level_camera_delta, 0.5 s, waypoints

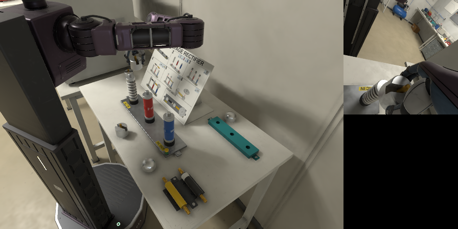R -166 474 916, 0 100 0, -100 0 9, 48, tips 13 11 105, 20 71 105, 5 71 105, -8 36 47, -18 35 42. Base. Camera 701, 0 66 76, 100 1 0

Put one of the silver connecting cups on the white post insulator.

R470512493500484500485t500515498i500492500m500493499r500500500l500500500 B500500500
